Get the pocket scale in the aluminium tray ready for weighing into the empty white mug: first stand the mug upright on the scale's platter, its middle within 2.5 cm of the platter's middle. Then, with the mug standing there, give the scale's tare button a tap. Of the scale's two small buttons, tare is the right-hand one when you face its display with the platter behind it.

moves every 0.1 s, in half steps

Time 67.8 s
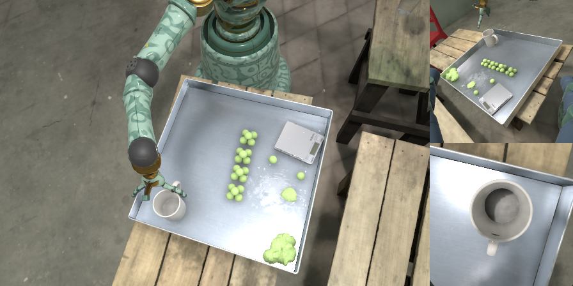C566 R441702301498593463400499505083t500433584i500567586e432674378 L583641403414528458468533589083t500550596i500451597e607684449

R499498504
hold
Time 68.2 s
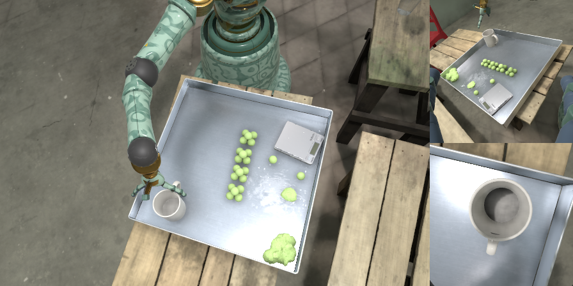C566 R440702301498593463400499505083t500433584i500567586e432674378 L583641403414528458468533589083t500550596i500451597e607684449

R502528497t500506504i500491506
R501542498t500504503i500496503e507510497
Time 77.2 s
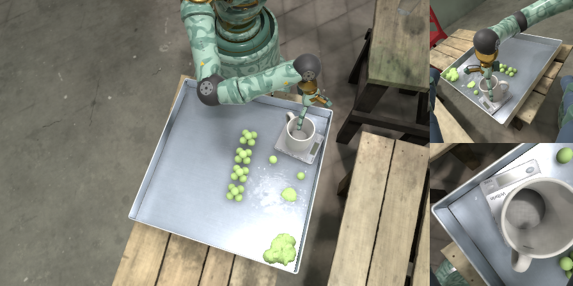C566 R547706355521593471424497435083t500441591i500559591e478686370 L583641403414528458468533589083t500550596i500451597e607684449

R553500543495488511500
R536506529495490507500
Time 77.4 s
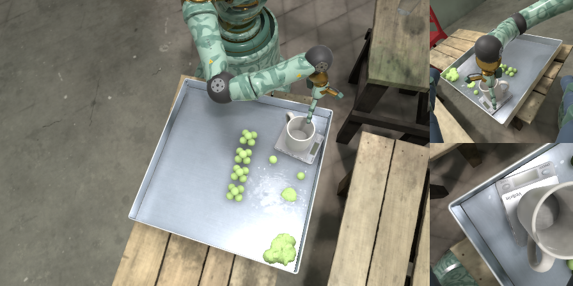C566 R554707360518594470428491431083t500441591i500559591e485685370 L583641403414528458468533589083t500550596i500451597e607684449

R518504517
hold
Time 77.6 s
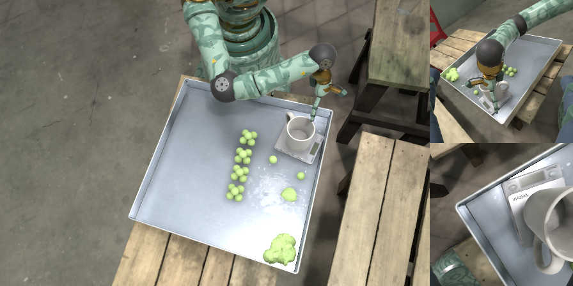C566 R555707362518593469429491430083t500441591i500559591e487685371 L583641403414528458468533589083t500550596i500451597e607684449

R499500502
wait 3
Rt500504503i500498501
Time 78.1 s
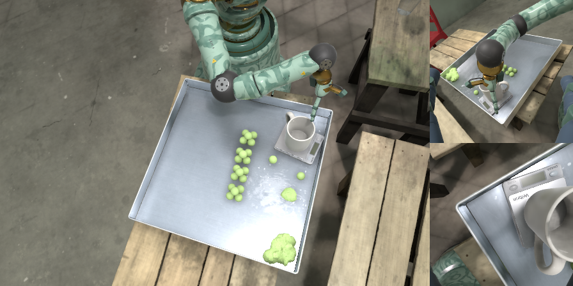C566 R556707362518593469429491430083t500441591i500559591e487685371 L583641403414528458468533589083t500550596i500451597e607684449

Rt500522511i500487507
Rt500545512i500467512
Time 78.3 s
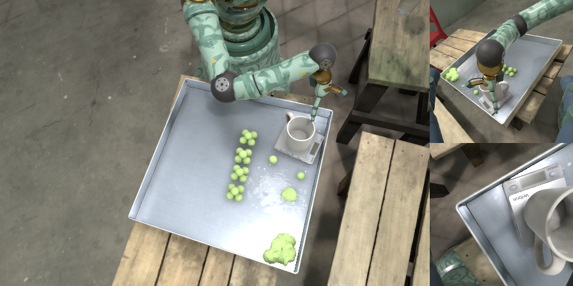C566 R556707362518593469429491430083t500447595i500556593e487685371 L583641403414528458468533589083t500550596i500451597e607684449

Rt500561502i500453510
Rt500562486i500464505
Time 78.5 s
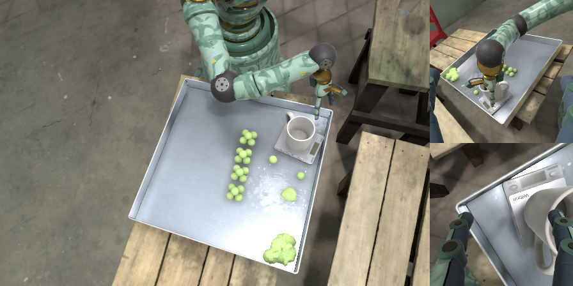C566 R556707361518593469429491430038t500484603i500532603e487685371 L583641403414528458468533589083t500550596i500451597e607684449

Rt500542484
Ri500492500
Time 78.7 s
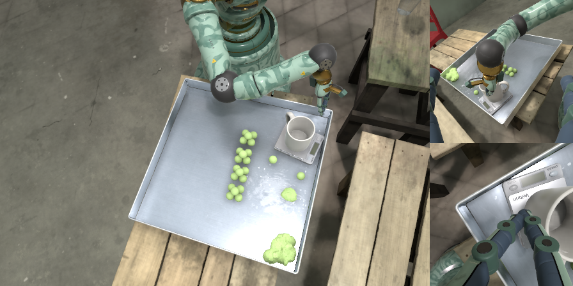C566 R556707361518593469429491430000t500514595i500519604e487685371 L583641403414528458468533589083t500550596i500451597e607684449

Ri500491500
Rt500507495i500489499
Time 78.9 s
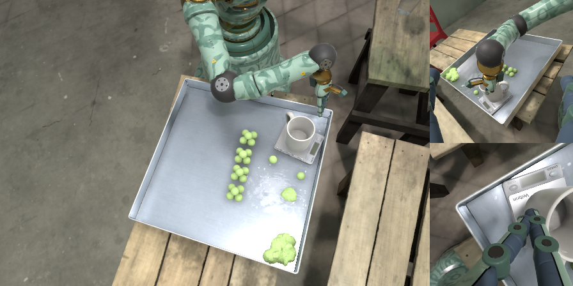C566 R556707361518593469429491430000t500517594i500523604e487685371 L583641403414528458468533589083t500550596i500451597e607684449

R498506499t500506494i500491500
R501522496i500485499
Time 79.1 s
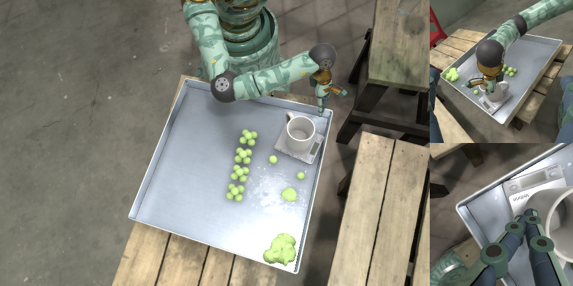C566 R556708361518593469429491430000t500515595i500522604e487685371 L583641403414528458468533589083t500550596i500451597e607684449

R502542489
R506560485t500510492i500487499
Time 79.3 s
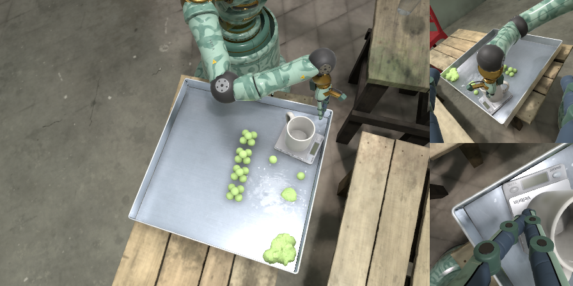C566 R556712360518593469429491430000t500514594i500521604e487687372 L583641403414528458468533589083t500550596i500451597e607684449

R507568483t500510491i500488499
R506566485t500511490
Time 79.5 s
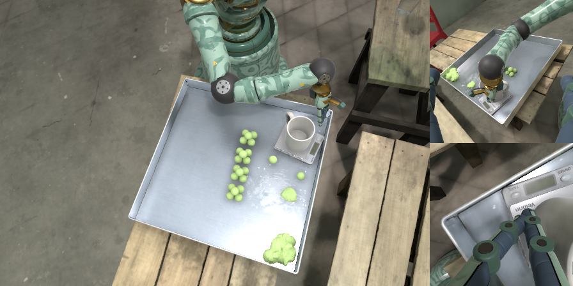C566 R557720358518594469429491430000t500514594i500521604e487690373 L583641403414528458468533589083t500550596i500451597e607684449

R505560486500500500500t500509491i500489499
R503552488e506512509
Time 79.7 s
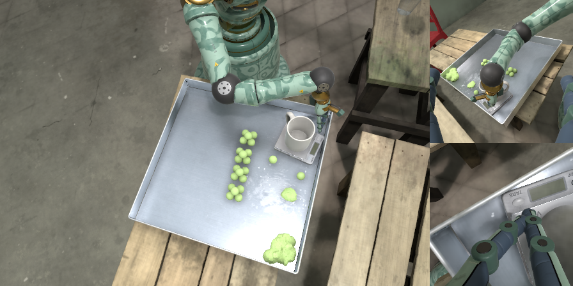C566 R558727356518594470429491430000t500515593i500521604e487693374 L583641403414528458468533589083t500550596i500451597e607684449

R503544492t500508492
R502534497t500509490
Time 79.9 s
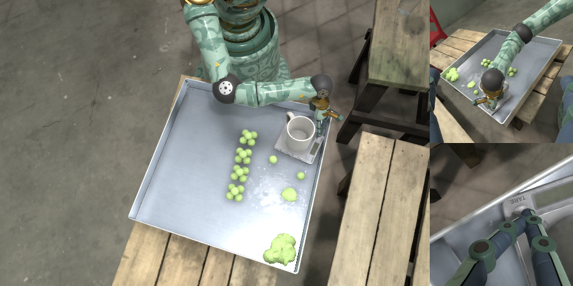C566 R558732355518594469429491430000t500514593i500520604e488694375 L583641403414528458468533589083t500550596i500451597e607684449

R500526500t500511489i500490499
R498516499t500510490i500492500
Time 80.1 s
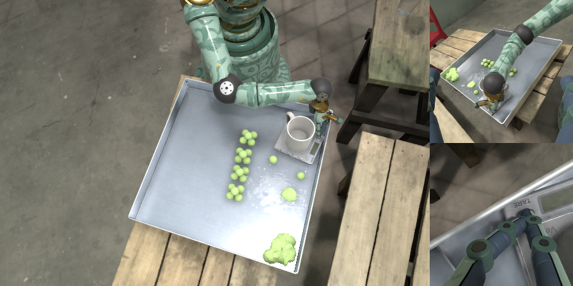C566 R559735355518594470429491430000t500515592i500520604e488695376 L583641403414528458468533589083t500550596i500451597e607684449

R498508499t500508491i500490499
Ri500490499
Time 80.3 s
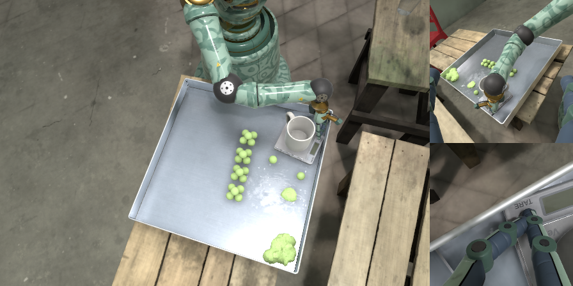C566 R559736355518593469429491430000t500515592i500521604e488696376 L583641403414528458468533589083t500550596i500451597e607684449

Ri500487499
Rt500508492i500486499
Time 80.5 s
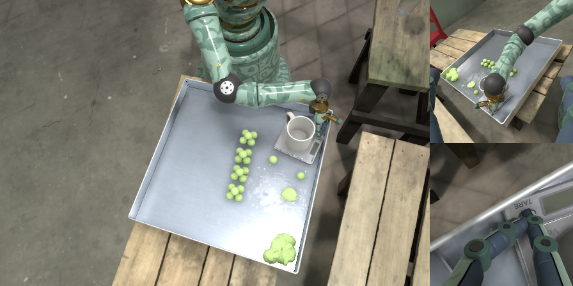C566 R559736355518593469429490430000t500515591i500521604e488696376 L583641403414528458468533589083t500550596i500451597e607684449

Ri500485499
R496492502i500482498
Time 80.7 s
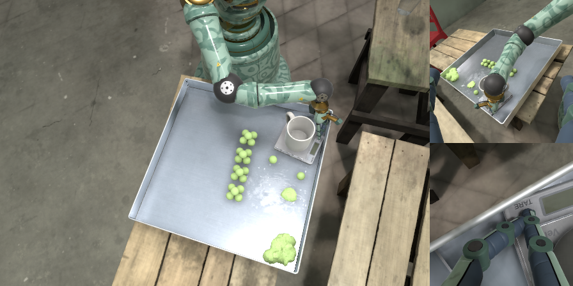C566 R559736355518593469429490430000t500513592i500520604e488696376 L583641403414528458468533589083t500550596i500451597e607684449

R495468504t500509492i500481497
R493436510t500508492i500486498
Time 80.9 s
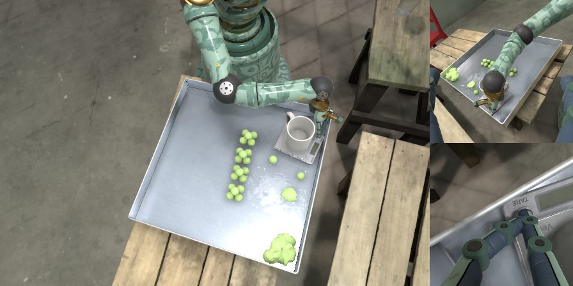C566 R558732356518594469429491430000t500513593i500518604e488695375 L583641403414528458468533589083t500550596i500451597e607684449

R489410519t500509491i500495500
R486394524t500508492i500498500e497458479
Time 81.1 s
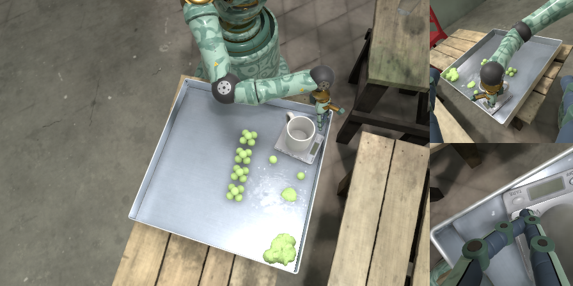C566 R557721358518594469429491430000t500514592i500520604e487692374 L583641403414528458468533589083t500550596i500451597e607684449

R484390523t500508492i500498500e502452479
R487394523t500507493i500498500e507454486
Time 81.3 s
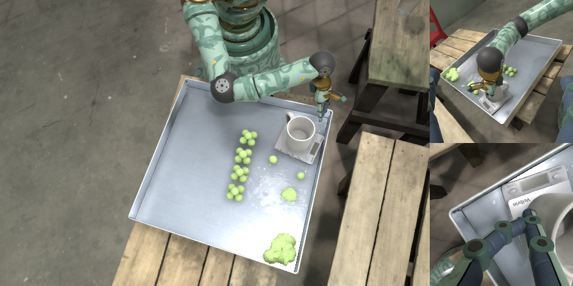C566 R556709360518593469429491430000t500514591i500521604e487687371 L583641403414528458468533589083t500550596i500451597e607684449

R488402521i500497500e511454488
R490420518i500497500e506450487
